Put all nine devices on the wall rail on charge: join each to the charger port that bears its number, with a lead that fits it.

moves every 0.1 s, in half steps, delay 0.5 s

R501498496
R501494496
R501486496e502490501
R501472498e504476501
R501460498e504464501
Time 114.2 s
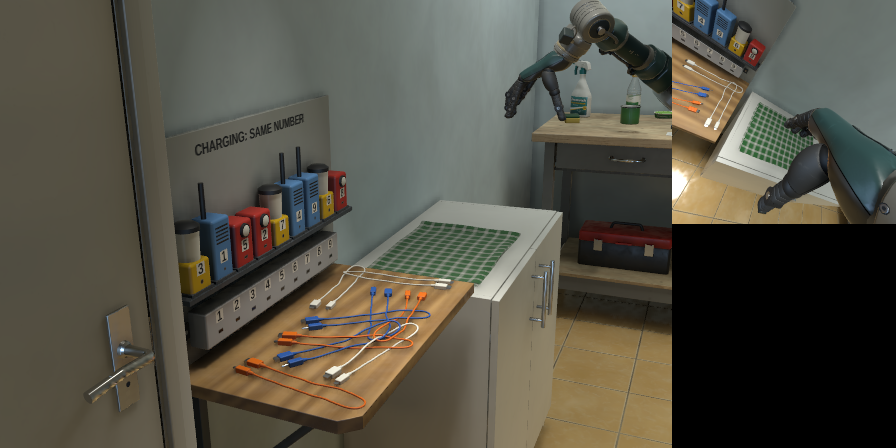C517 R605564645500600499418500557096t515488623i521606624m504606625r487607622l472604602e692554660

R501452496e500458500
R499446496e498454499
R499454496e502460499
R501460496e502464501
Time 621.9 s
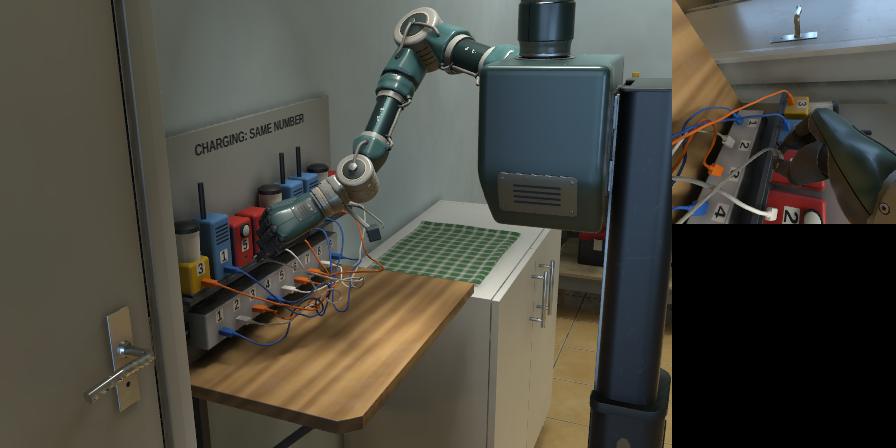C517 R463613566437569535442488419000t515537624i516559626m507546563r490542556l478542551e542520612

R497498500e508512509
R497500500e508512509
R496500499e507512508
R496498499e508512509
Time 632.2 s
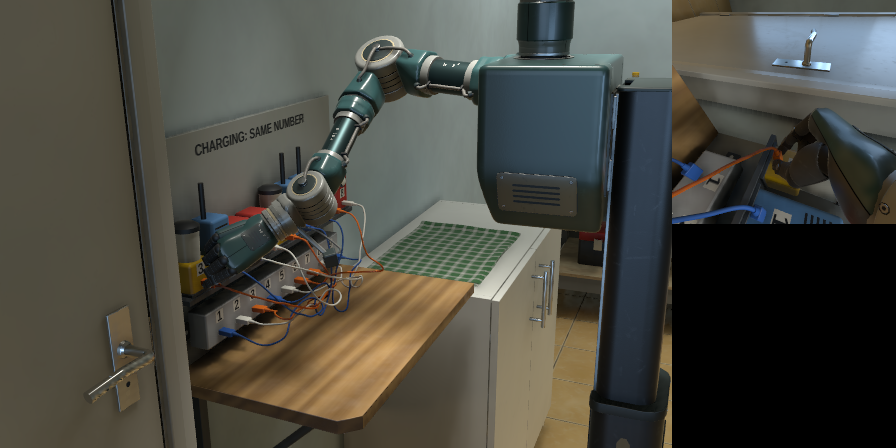C517 R442613537430561536454500411000t515536624i516556625m506544563r490542557l479541551e522532597

R487498507
R485498509
R484498510
hold
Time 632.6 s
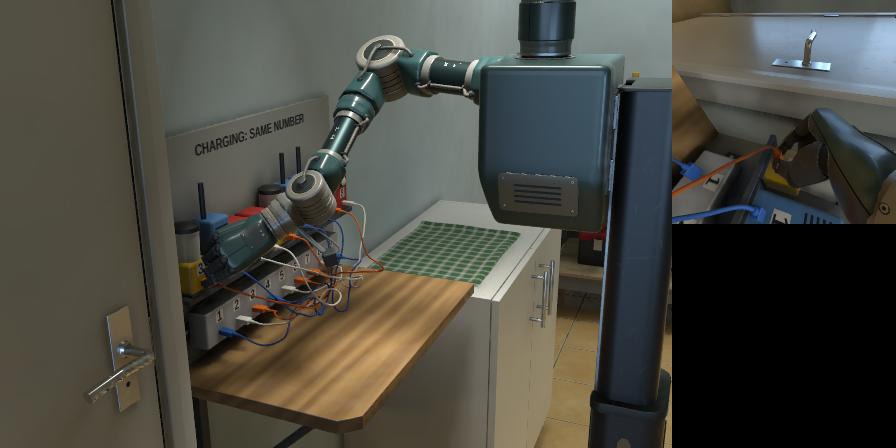C517 R442613538430562536455500411000t516536624i516556625m506545563r490543556l478542551e522532597

hold
hold
R495500503
R502500497t502528487i505473486e497494495
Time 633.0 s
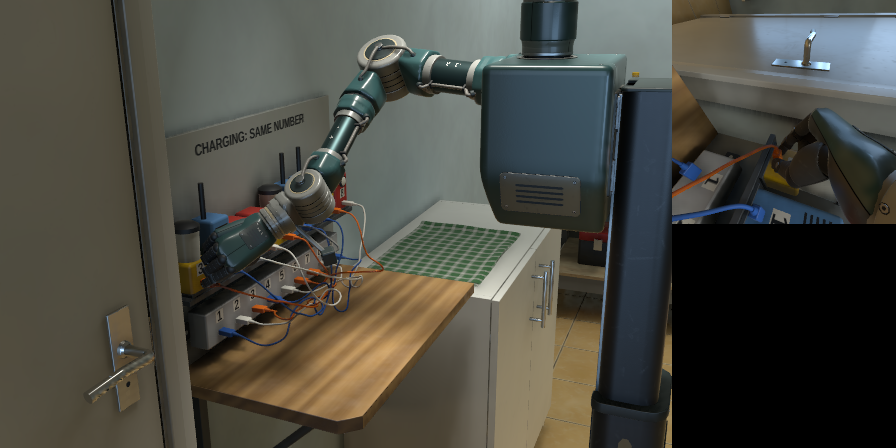C517 R442613538430562535455500411000t517536624i516556625m506545563r490543556l478542551e522532597

R504500495t501510497i502490497e497494495
Rt501500500i500501500
Rt501499500
Rt501499500i500502500
Rt501498500i500502500
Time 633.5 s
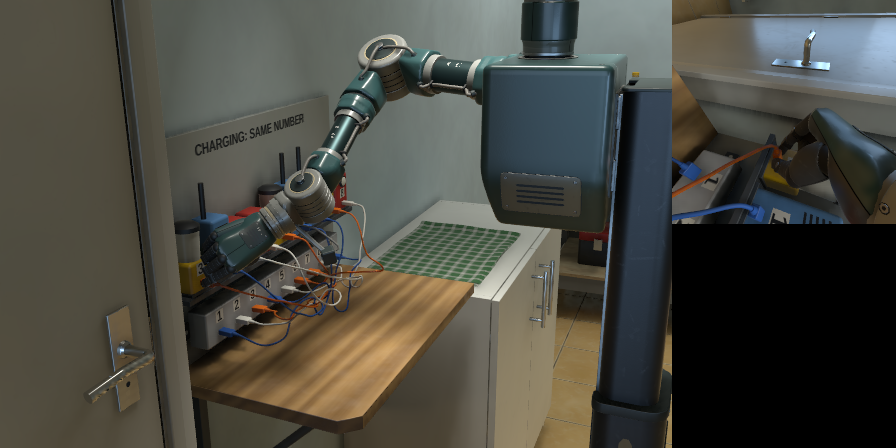C517 R442613538430562535455500411000t517536624i516556625m506545563r490543556l478542551e522532597

Rt500496500i499504500m500500502r500499501l500499501
Rt499496500i499504500m500501504r500497503l500500503
Ri499503500m500500505r500498506l500499504
Rt499499500m500498507r500499504l501497504
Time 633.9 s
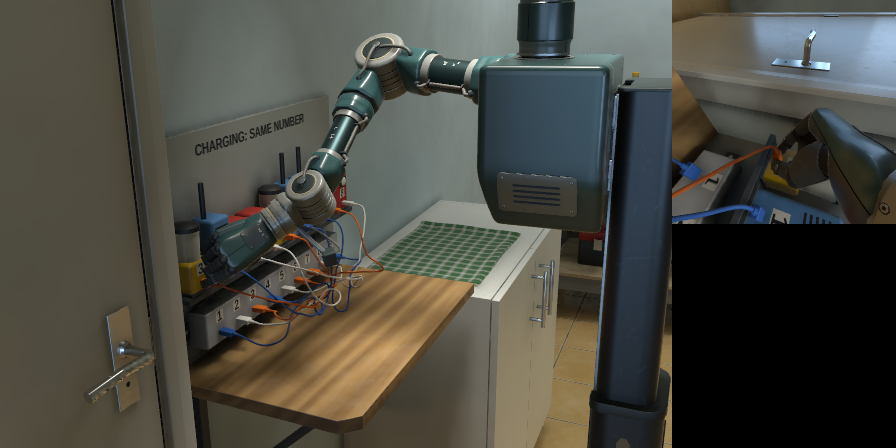C517 R442613538430561536455500411003t516534624i516558625m506545563r490543556l478542551e522531597

Rt499500500r500500503l501498504
Rm500499504r500500502l501499504
Rm500500502r500500502
Rm500500502r500500502
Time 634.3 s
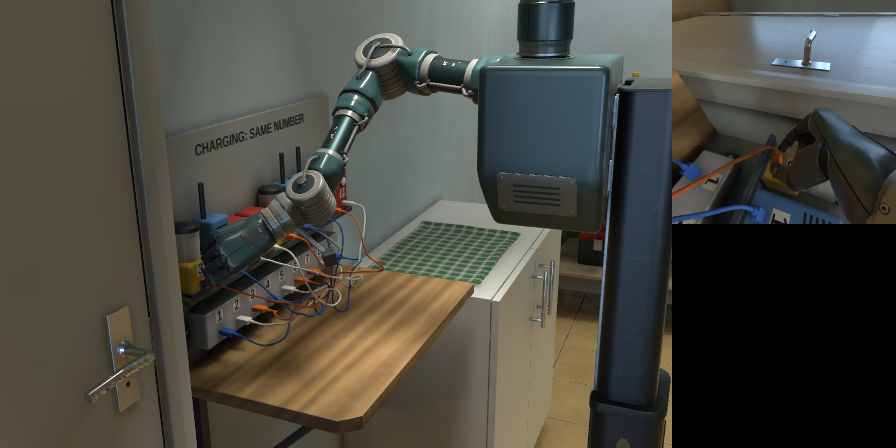C517 R442613537430561536454500411009t516530624i516563625m507546566r490541558l478541553e522531597

Rm500500502r500500502l500500501
R502498497r500500502
R507494495r500500502
R512488491
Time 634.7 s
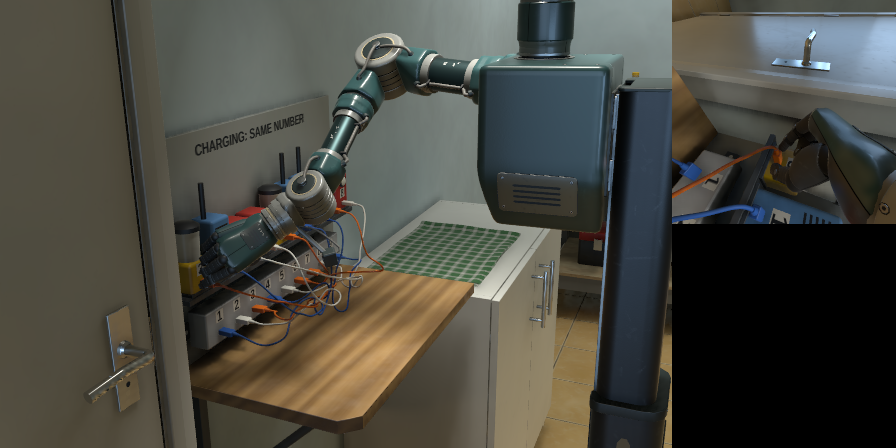C517 R442613538430561536454500411009t515529624i516564625m507543572r490540563l479539558e522531597

R521482486
R532476485t500498500i500503500
R542472505500498500500
R547472527499496502500
R544486547
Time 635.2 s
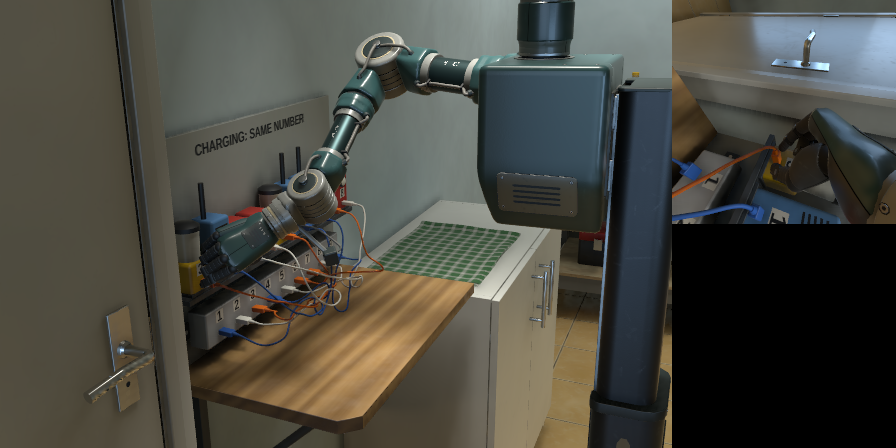C517 R443612537430561536454500411009t515529624i515564625m507543574r490540566l479539560e522530597

R535500556
R518510545501502498500e542524538
R506514528501504498500
R499510512501504498500
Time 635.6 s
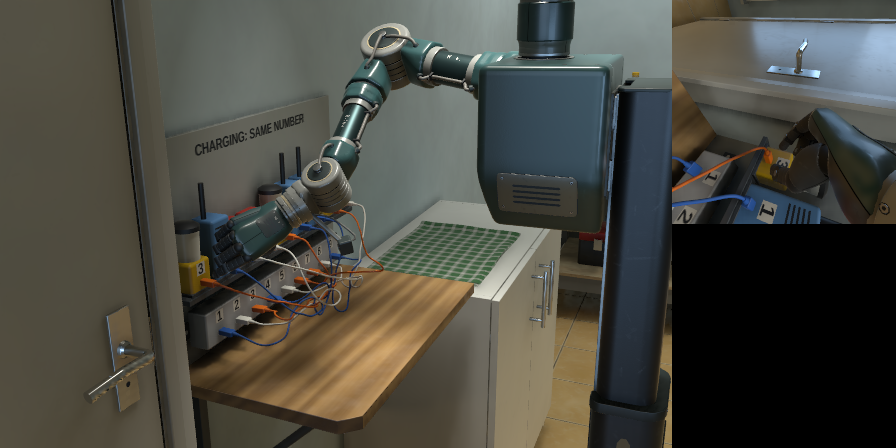C517 R450607537429561535455500410012t515528624i516566625m507543574r490540566l479539560e525527599

hold
hold
hold
hold
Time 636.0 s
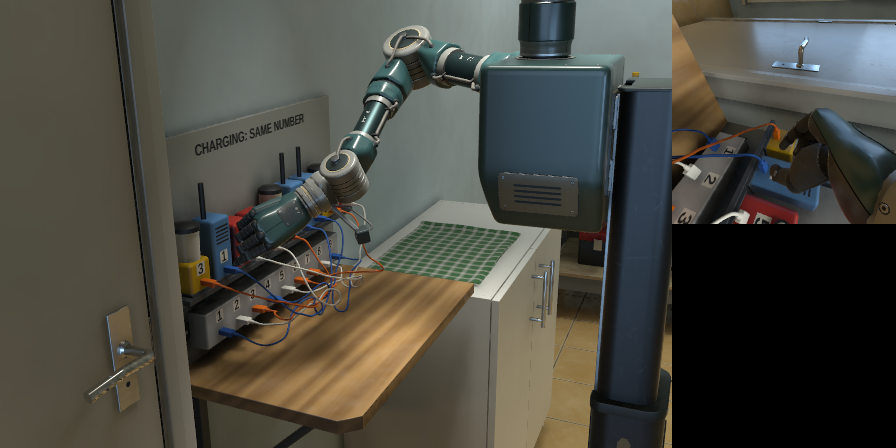C517 R456607548429561535455499411013t515527624i516566625m507543574r490540566l479539560e536528610

hold
R501500498
hold
hold
hold
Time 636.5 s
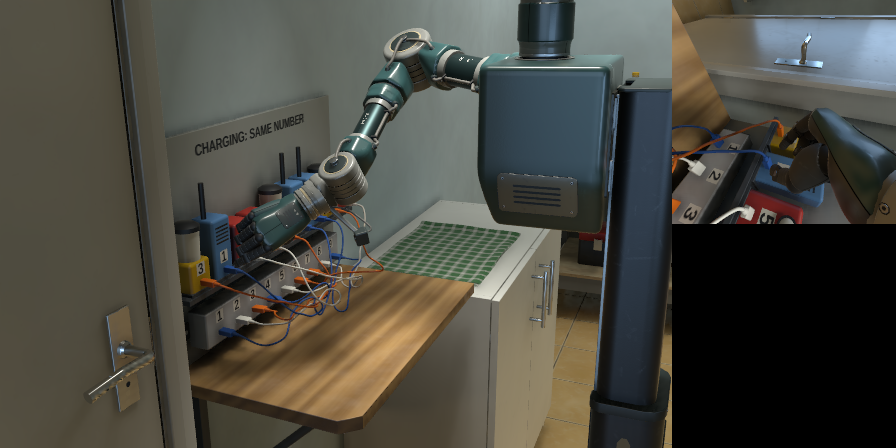C517 R456608549430562536454500411013t515527624i516566625m507543574r490540566l479539560e536529611

R488510506
R474522513502500501500
R473522512
R482514506
R490508503
R494506501
R496504499
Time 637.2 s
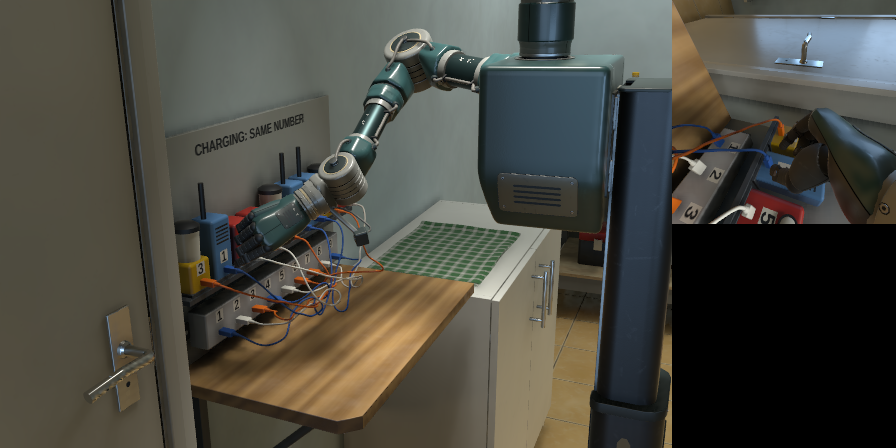C517 R455609550430562536454500411013t515527624i516566625m507543574r490540566l479539560e536530611

hold
hold
Rt500503500i500498500
Rt500505500i500496500
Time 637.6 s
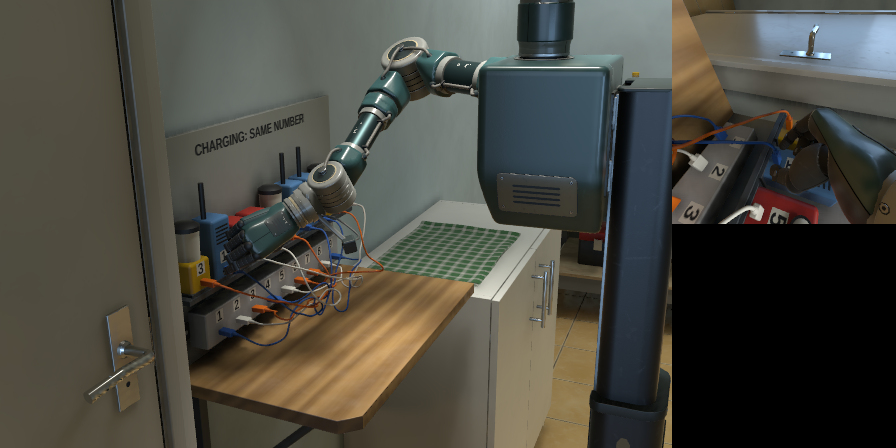C517 R450613553430561537454500411013t515527624i516566625m507543574r490540566l479539560e535534610

Rt500505500i500496500
Rt500504500i500496500
Rt500504500i500495500
Rt500504500i500495500
Rt500504500i501495500
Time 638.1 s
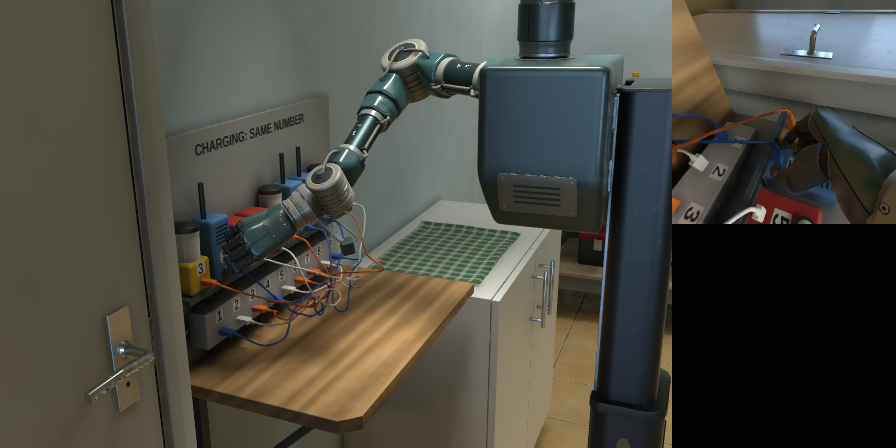C517 R450614553430561537454500411012t515528624i516566625m507543574r490540566l479539560e535534610

Rt500501500i500498500
Rt501510496i502490496m500500499r500500499l500500499
Rt502519493i503481492m500500497r500500497l501500497
Rt503525489i505476488
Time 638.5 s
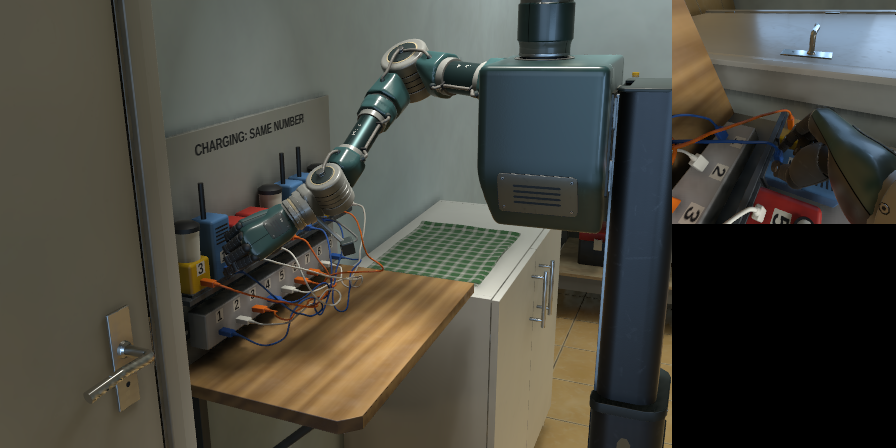C517 R450614553430561537454500411004t515533624i516561625m507543574r490540566l479539560e535534610

Ri504477489m500500497r500500497l501501497
R502498497m500500497r500500497l501500497
Rm500500497l500500498
Ri503476489m500500497r500500497l500500498
Rt503527488i503472486m500500497r500500497l500500498
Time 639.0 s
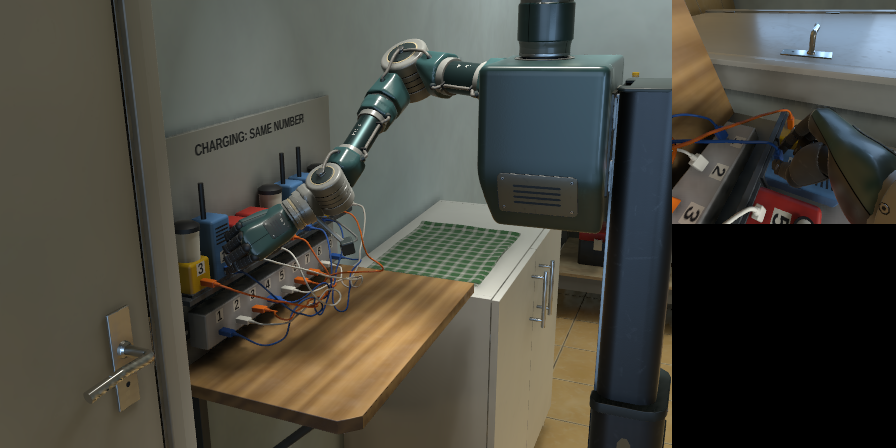C517 R450614553430561537454500411000t515536624i516557625m507544573r490540565l479539558e535534610

R500498497t505534483i505466481m500500497l500501498
R497498500t506535482i507465480m500500497r500501498l500501498
R495498503t506536481i507465479m500500497
R492498504m500501498l500501499
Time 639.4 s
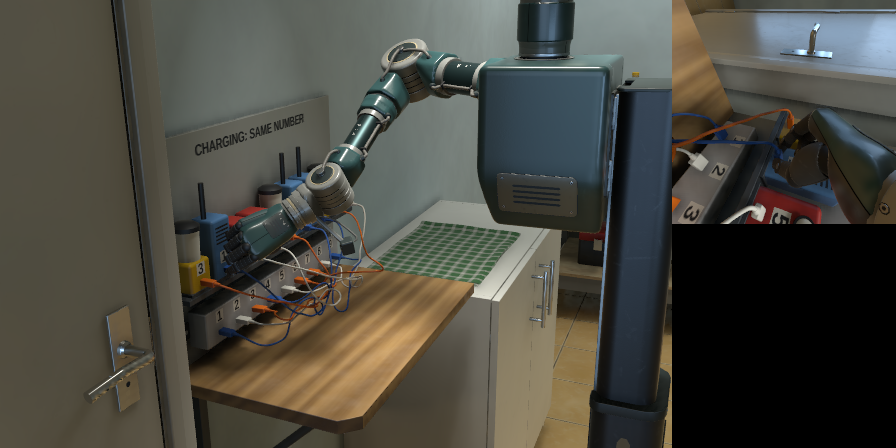C517 R450614553430561537454500411000t515537624i518557625m507544569r490540561l479539555e535534610

R491498505m500501498r499501499l500501499
R488498509
R485498509
R484498510r500502499
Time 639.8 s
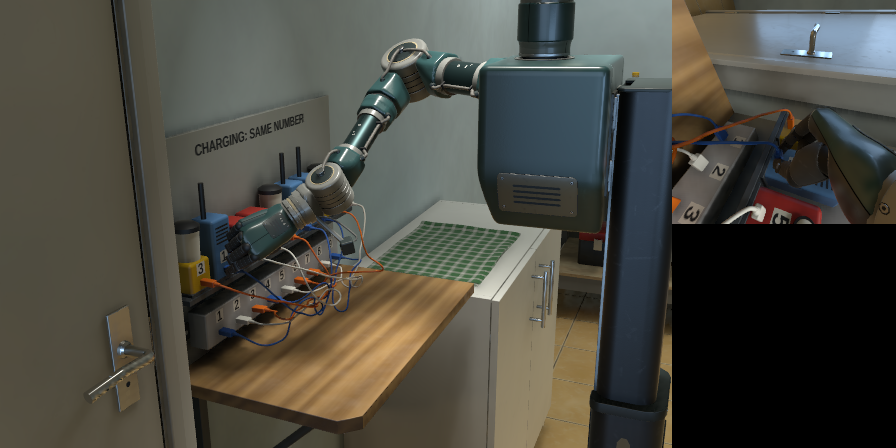C517 R450614553430561536454500411000t515537624i516557625m507544565r490540558l479540552e535534610

hold
hold
R495498503
R504500498t504527487i505472486e502500501
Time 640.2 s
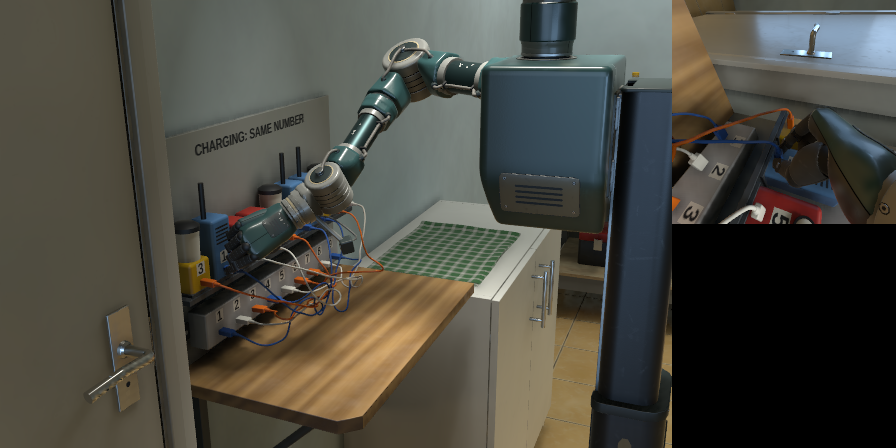C517 R449614553430562536455500411000t516537624i517557625m507545563r490541557l478541551e535534610

R504500495t501510497i501490497e498496499
Rt501500500i500501500
Rt501499500
Rt501499500i500501500
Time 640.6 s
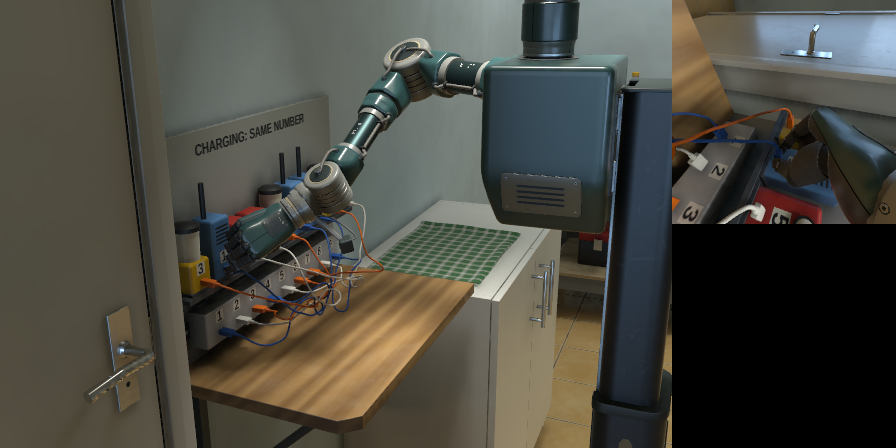C517 R449613553430562536455500411000t516537624i517557625m507545563r490543556l478541551e535534610

Rt500498500i500501500
Rt501495500i500504500m500500502r500499501l500499501
Rt500494500i499505499r500500503l501498503
Rt500496500i499503499m500499507r500499504l501498505
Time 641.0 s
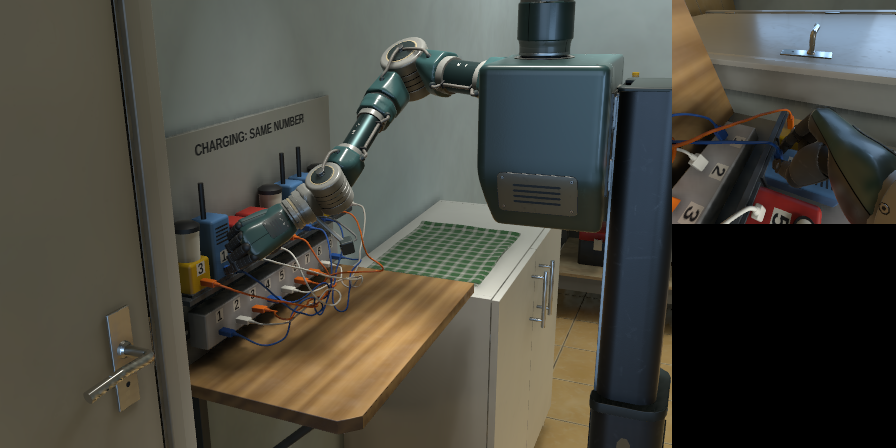C517 R450614553430561536454500411001t515536624i516558626m507545563r490543556l478541551e535534610

Rt499499500i499501500m500499504r500497504
Rm499499507r500498505
Rm499500505r500499505l500500502
Rm500500505
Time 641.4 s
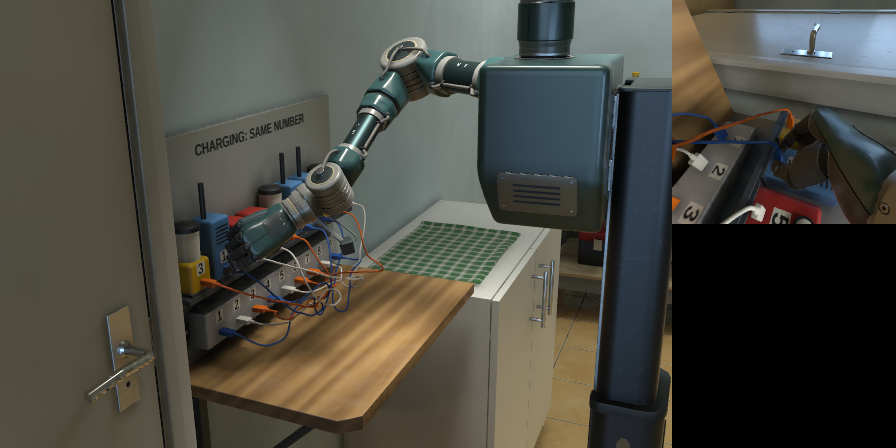C517 R450613553430561537454500411008t516531624i516563625m507545564r490542557l478540552e535534610

Rm500500502r500500502l500500502
Rm500500501r500500501
R502498497r500500501l500500502
R507494495
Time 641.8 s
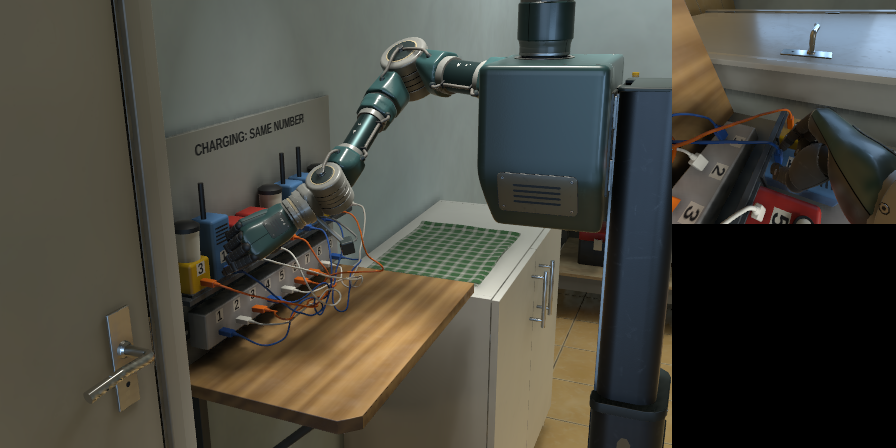C517 R450613553430561537454500411009t515530624i515564625m506543570r490540562l479539556e535534610

R513488493
R523482487
R533476480t500496500i500503500
R544470479498496499500t500491500i500509500
R556466478497490498500t500490500i500510500m500500501
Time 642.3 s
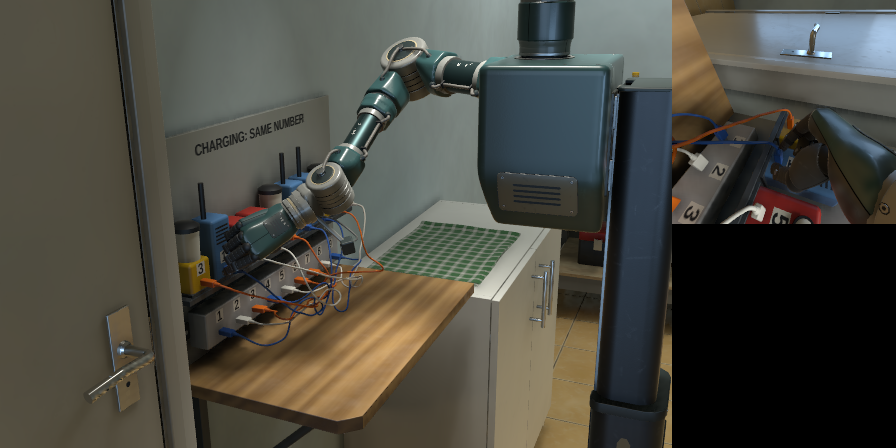C517 R450613553430561537454500411009t515530624i515564625m506543574r490540566l478539559e535534610

R567464479497486498500e541468522
R575464483500484497500e545464520
R578466488502482497500e559472529
R579470496504484498500e571488533
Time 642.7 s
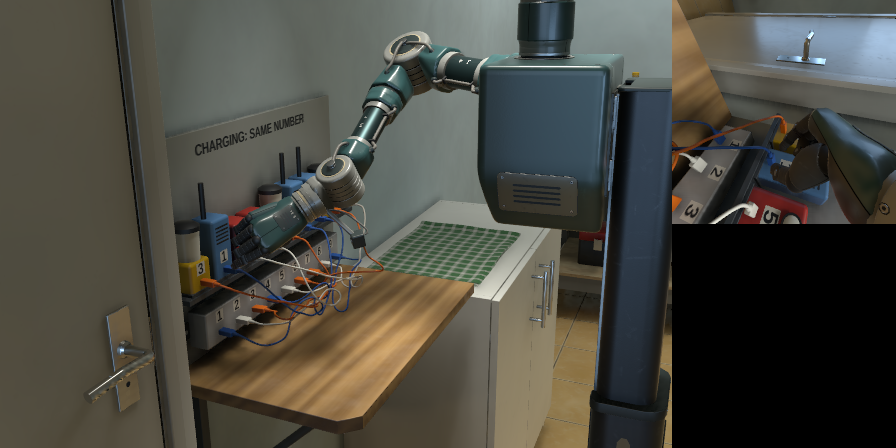C517 R455609550430561536454500411012t515528624i515566625m506543574r490540566l478539559e537531611

R576474504501490498500e576504532
R566480506500494497500e578514533
R549484506498498499500e567518528
R532490505e548510517
